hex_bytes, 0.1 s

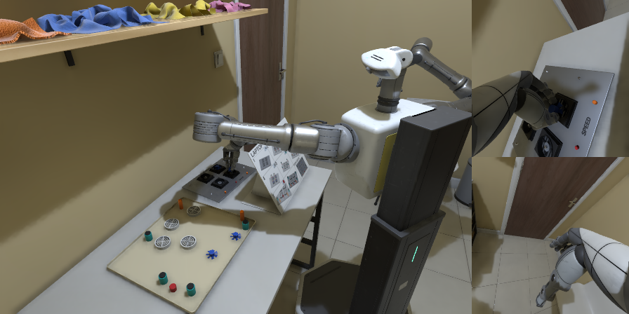R 783 457 1490, 0 100 0, -46 0 89, 104, tips 9 -10 133, 25 112 135, 7 113 135, -11 113 131. L -60 761 1244, -16 97 -21, 42 -12 -90, 18, tips 16 -32 134, 26 -68 136, 7 -65 135, -11 -47 60. Base. Camera 819, -2 49 87, 100 5 0

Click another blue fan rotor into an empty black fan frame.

8008008008008008000008008008008008008008008008008008008008077FE80585D8A2807F8B800800800800800800800800800800800800800800800
